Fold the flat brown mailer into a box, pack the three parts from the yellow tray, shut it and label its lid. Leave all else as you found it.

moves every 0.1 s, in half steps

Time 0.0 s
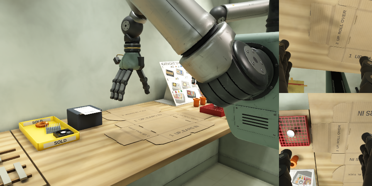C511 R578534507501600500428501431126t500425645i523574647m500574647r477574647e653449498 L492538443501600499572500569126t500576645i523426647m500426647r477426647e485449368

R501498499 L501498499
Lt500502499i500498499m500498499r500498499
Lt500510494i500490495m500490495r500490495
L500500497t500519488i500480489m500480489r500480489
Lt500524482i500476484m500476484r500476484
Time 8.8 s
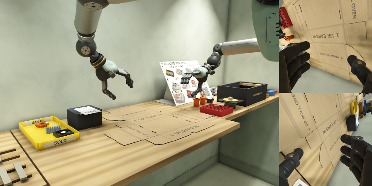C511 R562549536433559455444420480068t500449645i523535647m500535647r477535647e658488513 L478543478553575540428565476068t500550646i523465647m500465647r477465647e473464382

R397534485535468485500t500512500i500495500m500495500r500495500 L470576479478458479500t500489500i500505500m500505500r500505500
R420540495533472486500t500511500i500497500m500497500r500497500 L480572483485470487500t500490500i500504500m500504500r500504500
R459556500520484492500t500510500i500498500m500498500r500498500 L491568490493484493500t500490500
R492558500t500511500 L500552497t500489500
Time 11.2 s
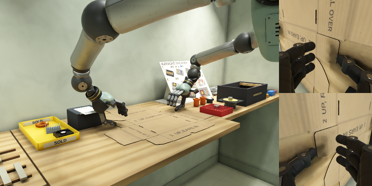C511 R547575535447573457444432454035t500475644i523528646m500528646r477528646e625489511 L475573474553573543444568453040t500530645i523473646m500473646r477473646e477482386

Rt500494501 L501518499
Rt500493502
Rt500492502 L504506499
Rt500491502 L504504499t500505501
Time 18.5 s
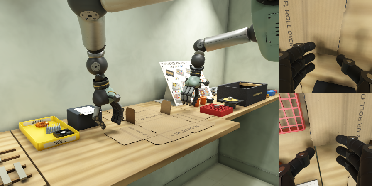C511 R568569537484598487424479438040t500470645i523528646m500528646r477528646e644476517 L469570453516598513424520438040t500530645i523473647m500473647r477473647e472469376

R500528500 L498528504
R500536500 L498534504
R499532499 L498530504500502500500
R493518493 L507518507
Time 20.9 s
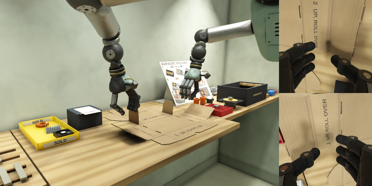C511 R564557519480597484425475439030t500480643i523528646m500528646r477528646e649468518 L486558454520597516425526439030t500520643i523473647m500473647r477473647e470466371

R553490466492500510500t500491502 L524490440506500492500t500510502
R553498451487500515500 L540498437511500485500
R554504432482500522500 L558504433519500477500
R556512413475498529500 L574512427524502470500
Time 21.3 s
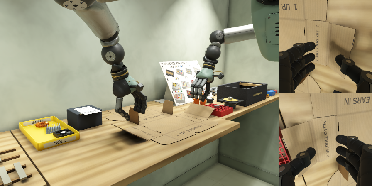C511 R575556509470592476428461442038t500472645i523528646m500528646r477528646e668470515 L495557441530592525429539441038t500529645i523473647m500473647r477473647e470469351

R551518407472498534500 L580520433528502466500
R526540433472500534500 L561542463528500466500e516524431
R496558469475500531500 L531558499525500469500
R488546492482500519500 L508544512515500481500
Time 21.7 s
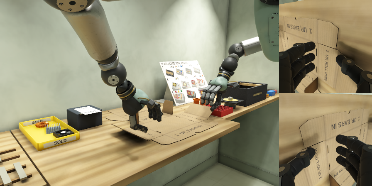C511 R581563494450576459441435452039t500471645i523528646m500528646r477528646e683477509 L508564433550576541441565452039t500529645i523473647m500473647r477473647e473474336

hold
L501500499501500499500
hold
hold
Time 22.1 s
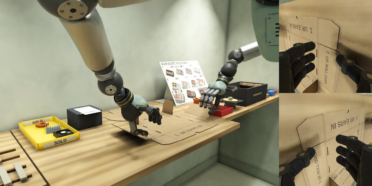C511 R580566494447573457443432454039t500471645i523528646m500528646r477528646e683478509 L508566434553573543443568454039t500529645i523473647m500473647r477473647e473475336

hold
hold
R499500501 L499500501
R501500501
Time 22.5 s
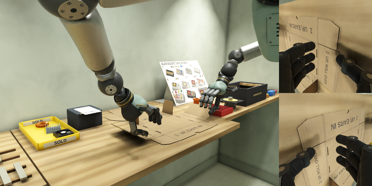C511 R580566494448573457443432454039t500471645i523528646m500528646r477528646e683478509 L508567434553573543443568454039t500529645i523473647m500473647r477473647e473476336

hold
hold
hold
hold
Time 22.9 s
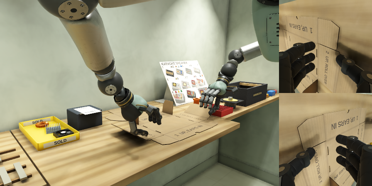C511 R580566494448573457443432454039t500471645i523528646m500528646r477528646e683478509 L508567434553573543443568454039t500529645i523473647m500473647r477473647e473476336

R507514502501498501500 L510514496500498500500
R515530505501496501500 L523530495
R520536504500496500500 L527536494500496500500
R517534504 L527534497
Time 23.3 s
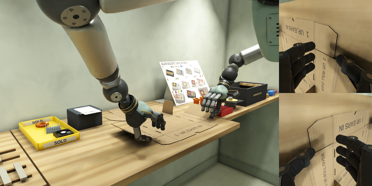C511 R583572495448573456444432453039t500471645i523528646m500528646r477528646e683480508 L512573433552573544444568452039t500529645i523473647m500473647r477473647e473478336

R502522493500498500500 L528522504
R484506482t500499500 L526508514500498500500
R478502479 L523504517t500504501
R482500484t500496501 L518502514t500505502
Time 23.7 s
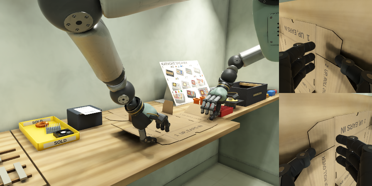C511 R581573493449574456444433452039t500471644i523528646m500528646r477528646e681481509 L516574435551574544444567451038t500528643i523473647m500473647r477473647e473480338

R485494484t500496501 L518496514t500505502
R487486485 L516488512
R487476485t500501501 L516476512503502497500t500502502
R487466485 L517466509t500499501
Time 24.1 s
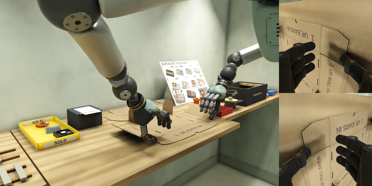C511 R580571492450574456443433452047t500463645i523528646m500528646r477528646e681481509 L517571436550575544444567451046t500537646i523473647m500473647r477473647e473480339

R487458482t500508500 L518460511t500494500
R483458478t500511499 L522460512t500490500
R477464475t500514499 L527462518t500487499
R472468472t500516498 L532468523t500483499
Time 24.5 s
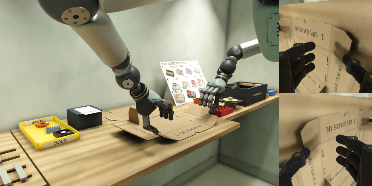C511 R578562490450575457443434451049t500461646i523528646m500528646r477528646e682478509 L519562438549575543443566450052t500542646i523473647m500473647r477473647e473477339

R468474467t500517498e481498509 L537472529t500481498
R465482464t500519498 L538480530t500478497
R474496472t500515498 L534494526t500477497
Lt500483497
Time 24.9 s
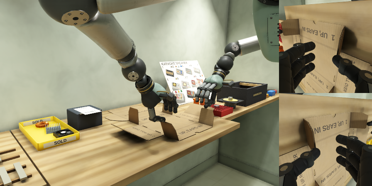C511 R572558486449574456444433451028t500483642i523528646m500528646r477528646e679477511 L524558442550575543443566451028t500518642i523473647m500473647r477473647e472477342

R500506494t500498501 Lt500495500
Rt500493503 Lt500503502
Rt500490503 Lt500508503
R507502502t500487504 L495502491t500512504
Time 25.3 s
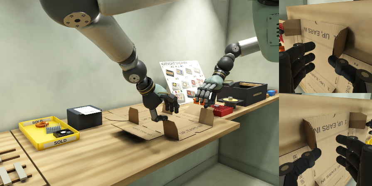C511 R572558486448573455445432452027t500483642i523528646m500528646r477528646e679477511 L525559443551573544444568452024t500514641i523473647m500473647r477473647e472478342

R532508523t500485504 L470508470t500515505e503488476
R552522539t500484504 L451522452t500517505e506488462
R548550538t500485503 L455550457t500517504e507504475
R531568525t500496500 L470570473t500509501e504518496
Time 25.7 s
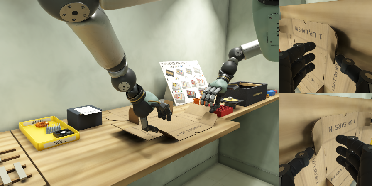C511 R581566493449573455445432452043t500467646i523528646m500528646r477528646e684477509 L516566435552573544445568452040t500531646i523473647m500473647r477473647e473476336

R510562508t500501499 L489564491t500502499e501520516
R490540492 L508540506t500498499e500520521
R477518478t500503499 L525518518
R472500469 L534500526
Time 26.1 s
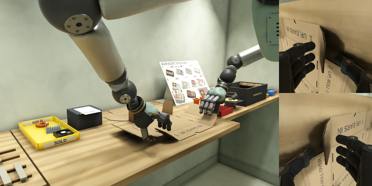C511 R579573492449573455445432452039t500471645i523528646m500528646r477528646e680481509 L517574437552573544445568452038t500528644i523473647m500473647r477473647e473481340

R472478472 L533480524
R475460479 L527462521
R474454475 L529454523
R469458466 L536458527
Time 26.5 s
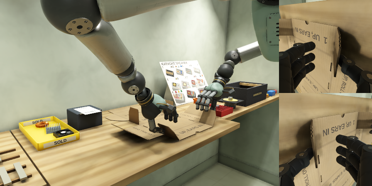C511 R572565485449573455445432452040t500470645i523528646m500528646r477528646e678481510 L525566443551573544445568452040t500530645i523473647m500473647r477473647e473481343

R461470463 L541470533
R456486461 L545486537
R455502460 L546502539
R456516461t500501500 L545516537e503522554
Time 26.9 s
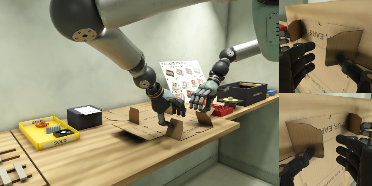C511 R563564477449573455445432452041t500469645i523528646m500528646r477528646e671483512 L534565451552573544445568452040t500531645i523473647m500473647r477473647e472483351

R463528466 L538528530e505522550
R473534473 L529534523
R485534484e473516500 L516534512t500499500
R496528493 L506526503t500499500
